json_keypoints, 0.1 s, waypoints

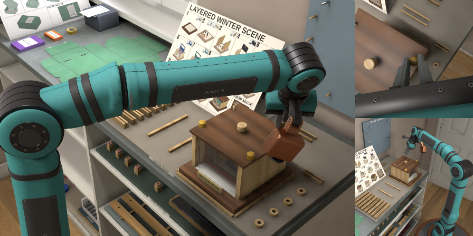R 670 -22 200, 19 33 -92, 86 -50 0, 17. Base. Camera 61 -754 875, 33 74 -58, 91 -40 -1
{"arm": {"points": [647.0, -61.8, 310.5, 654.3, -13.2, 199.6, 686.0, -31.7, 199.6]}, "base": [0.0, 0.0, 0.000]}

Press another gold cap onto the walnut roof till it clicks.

{"arm": {"points": [637.1, -68.9, 299.7, 650.3, -24.8, 188.4, 667.8, -34.4, 188.4]}, "base": [0.6, -0.6, 0.000]}
